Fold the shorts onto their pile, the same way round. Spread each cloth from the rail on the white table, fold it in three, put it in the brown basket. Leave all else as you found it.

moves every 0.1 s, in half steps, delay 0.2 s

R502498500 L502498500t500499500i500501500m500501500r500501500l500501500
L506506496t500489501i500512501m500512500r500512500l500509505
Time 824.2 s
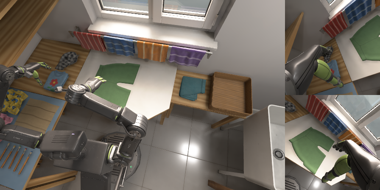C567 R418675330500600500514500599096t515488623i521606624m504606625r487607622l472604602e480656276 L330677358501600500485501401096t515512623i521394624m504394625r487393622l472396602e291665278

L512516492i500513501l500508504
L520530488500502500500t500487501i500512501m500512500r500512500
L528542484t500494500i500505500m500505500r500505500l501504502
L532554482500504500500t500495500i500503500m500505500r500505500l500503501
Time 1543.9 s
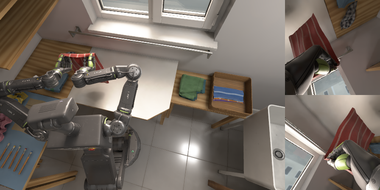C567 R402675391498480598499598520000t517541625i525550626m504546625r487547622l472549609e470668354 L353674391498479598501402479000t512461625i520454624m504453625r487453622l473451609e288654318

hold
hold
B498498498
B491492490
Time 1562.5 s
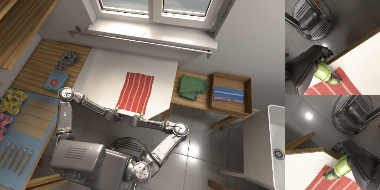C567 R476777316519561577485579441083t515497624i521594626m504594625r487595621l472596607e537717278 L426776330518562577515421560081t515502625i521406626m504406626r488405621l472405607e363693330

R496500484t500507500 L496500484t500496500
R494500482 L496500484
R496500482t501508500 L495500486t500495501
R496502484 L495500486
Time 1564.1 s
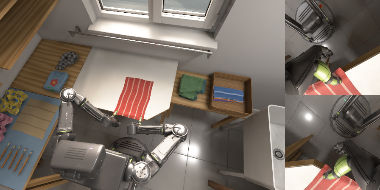C567 R473777304519561577485579441081t515498625i521594626m504594625r487595621l472596607e537720278 L424776319518561577515421559081t515501624i521406626m504406626r488405621l472405607e365695330

hold
Lt501492502
Rt500512501
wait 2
R498492502496498498500t500506501i500495500m500495500r500495500l500496502 L500490504t500498501i500505500m500506500r500506500l500504502
R496482504t500501500i500490500 L501480508498500498500t500498500i500501500m500500499r500505500
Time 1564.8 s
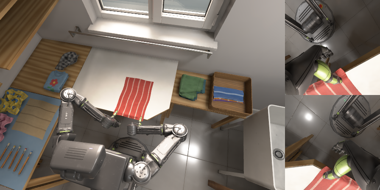C567 R473777304519561577485580441081t515498624i521594626m504594625r487595621l472596607e537720278 L424776319519561577515421559080t515501625i521406626m504406626r488405621l472405607e365695330

R499478506500498498500t500498500m500495500r500494500 L501478508502500498500t500494500i500504500m500501499r500505500
R498478504506498497500i500496500m500495500r500495500l501495501 L500480502506500497500t500494499i500504500m500505500r500505500l500506501
R500482502512500497500i500499500m500495500r500495500 L500482500512500497500t500493499m500505500r500505500l500505501
R500486500516500496500t500505500i500499500m500499500r500494500l500494500 L500484502516498496500t500500499i500504500m500505500
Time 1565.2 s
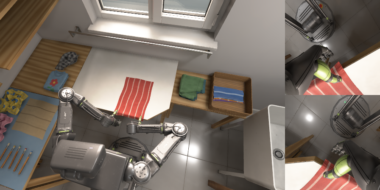C567 R473773305519560577487580441073t515499625i521585626m504588625r487588621l472590609e536717279 L424772320519560578514420558070t515495625i521410626m504409625r488412621l472410609e364693330

R500492500522500496500t500503500m500498500r500498500l500499500 L500490500520500496500t500498500i500504500m500504500
R500496498525500493500t500510500 L500496498525500493500t500493500i500504500m500503500
R500498498527500493500t500505501i500496500m500496500 L500498498527500493500t500498500i500502500
R498498498527500493500t500502500i500500499m500499500 L500498498527500493500t500493500i500504500m500502500
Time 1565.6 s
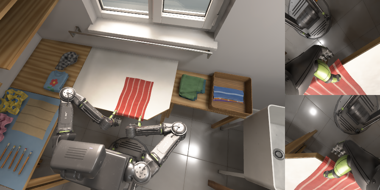C567 R473771306521547586490588454067t515503625i521584626m504585625r487584621l473587609e535719280 L424770321521547586511412545061t515491625i521415626m504415625r488415621l472413609e367694330

R500500498529500493500t500501499i500501500 L500498498529500493500t500502500i501500500m500501500
R500500498529500493500t500499499 L500500498529500493500
R500500498527500493500t500502499 L500500498527500493500i500498500m500499500
R500500500525500493500t500505500i500497500m500499500 L500500498525500493500
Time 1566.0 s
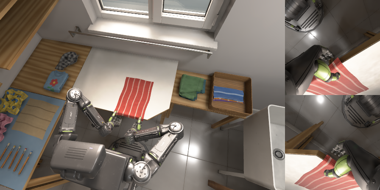C567 R473770306523526594494597475062t515507624i521584625m504584625r487585621l473587609e531723282 L424769321523526594506403525057t515489625i521417626m504416625r488415621l472413609e375700331

R498500500523500494500t501513500i500493500m500497500 L500498500523500494500t500501500
R500500500520500494500t500501500i500501500m500501500 L500498500520500494500e518530496
R500498500514498497500i500503500 L498500498514500497500e502532498
R500498498508498497500m500502500 L498500498508500497500
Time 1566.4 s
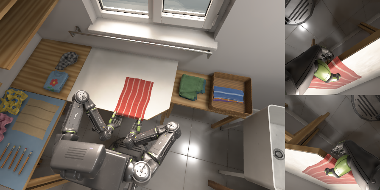C567 R473770307523508597498600492052t516515624i521580626m504582625r487585621l473587609e528727283 L425768321524508597502400508059t515490625i521416626m504415625r488415621l472413609e381706330

Le494512499
hold
hold
hold
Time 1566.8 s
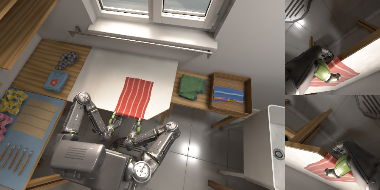C567 R473770307523505597500600495060t515509624i521584626m504584625r487585621l473587609e527728283 L424769321523504597500400504059t515490625i521416626m504415625r488415621l472413609e380710330

R500496502502502500500t500507500i500494500m500494500r500494500l500494500 L500496500502500502500t500495500i500505500m500506500r500506500l500506500
R500494504504502502500t500513500i500488500m500488500r500488500l500488500 L500494502t500489500i500512500m500512500r500512500l500512500
R500494502i500488500m500488500r500488500l500488500 L502494500502500500500t500489500i500512500m500512500r500512500l500511500
R500494498t500501500i500499500m500499500r500494500l500495500 L500494498t500490500i500507500m500507500r500506500l500504500
R500494498t501506499i500497499m500499499r500495500l500496500 L500494498t500496499i500503499m500501500r500505500l500504500
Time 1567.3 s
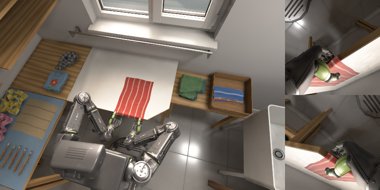C567 R474769308524503597499600497043t515518624i521576626m504576625r487576621l473578609e527728283 L425768322523504597501400503045t515484625i521424626m504424625r488423621l472422609e380709330

Rt500502500i500496500m500496500r500497500 Lt500488497i500507498m500503499
R498494498t500503500i500495500m500495500 L500496498t501482495i500511498m500506499
Rt500499500i500499500m500499500r500498500l500498500 L500494498t501482495i500510498r500505500l500505500
R500494498t500509498i500496499m500499499r500496500l500496500 Lt500504502i500497501m500500501l500505500
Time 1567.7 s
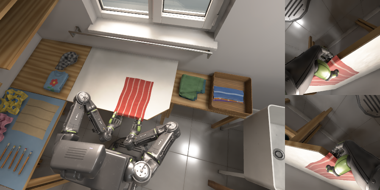C567 R474768308524503597499600497034t515523624i521571625m504572625r487570621l473573609e527727283 L425767322523503597501400503027t515472623i521432624m504429625r488430621l472427609e380709330

Rt500502500i500499500m500499500r500501500l500499500 L498496498t499513504i500493502m500498501r500499500l500499500
R500494500t500506500i500496500m500498500r500497500l500496500 L498494500t499514504l500497500
R498492500t501511498i500493499m500495500r500497500l500496500 L498492500
R498490498t500498500i500501500m500499500r500501500l500502500 L500490498
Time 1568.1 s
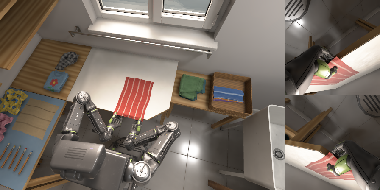C567 R474768308523503597499600497028t515527623i521568625m504570625r487568621l473570609e528727283 L425766322523503597501400503025t515472624i521432625m504431625r488432621l472430609e380708330

R500488498t500494501 L500488500
R500488498r500504500 L500488500
R500490498m500501500 L500490500
Rt500499500 L500492500
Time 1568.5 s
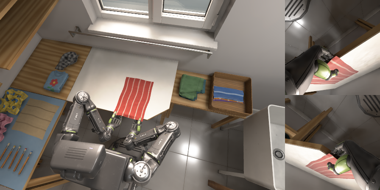C567 R474766308523503597499600497027t515526624i521568625m504568625r487569621l472571609e528726284 L425765322523503597501400503030t515475624i521430625m504431625r488430621l472428609e380707330

hold
hold
hold
Rt500504500i500496500m500496500r500495500l500495500 Lt500494500i500505500m500505500r500505500l500505500
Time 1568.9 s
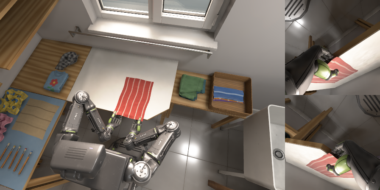C567 R474765308523503597499600497030t515524624i521569625m504569625r487570622l472572609e528726284 L425764322523503597501400503030t515475624i521430625m504431625r488430621l472428609e380706330

hold
Rt500504500i500496500m500496500r500495500l500495500 Lt500494500i500505500m500505500r500505500l500505500
Rt500504500i500496500m500496500r500495500l500495500 Lt500495500i500506500m500505500r500505500l500506500
Ri500496500m500496500r500495500l500495500 Lt500496500i500505500m500505500r500505500l500506500
Rt500503500i500496500m500496500r500495500l500495500 Lt500496500i500506500m500505500r500505500l500506500
